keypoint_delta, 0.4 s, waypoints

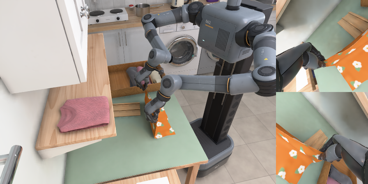R 2 723 902, 12 98 14, -97 15 -18, 0, tips 15 40 125, 24 51 125, 6 49 126, -14 43 56. L 50 725 654, 18 98 -8, 97 -16 18, 0, tips 16 -42 124, 24 -54 126, 6 -49 124, -14 -43 56. Base. Camera 1699, -3 64 77, 100 5 0

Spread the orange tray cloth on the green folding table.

R497505500498501500497500500t503518494i499491497m500492496r500500500 L498505499497500499496499499t503483494i499510497m500506497r500500500 B500500500
